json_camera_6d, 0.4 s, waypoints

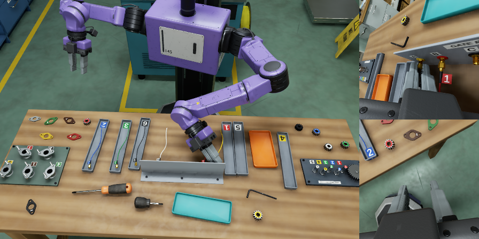R -402 -201 1186, -13 85 50, -94 -27 22, 38. L 130 150 1046, 56 83 -4, -64 46 62, 8. Base. Camera 950, 0 -63 -78
{"right": {"position": [-0.402, -0.201, 1.186], "rotation": [-0.319, 0.447, -0.836, -0.939, -0.266, 0.216], "gripper": 0.038}, "left": {"position": [0.130, 0.150, 1.046], "rotation": [-0.527, 0.323, -0.786, -0.640, 0.459, 0.617], "gripper": 0.008}, "base": [0.000, 0.000, 0.000]}

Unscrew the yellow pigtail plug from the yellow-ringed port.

{"right": {"position": [-0.401, -0.201, 1.186], "rotation": [-0.319, 0.446, -0.836, -0.939, -0.268, 0.216], "gripper": 0.038}, "left": {"position": [0.131, 0.150, 1.045], "rotation": [0.033, 0.202, -0.979, -0.994, -0.098, -0.053], "gripper": 0.000}, "base": [0.000, 0.000, 0.000]}
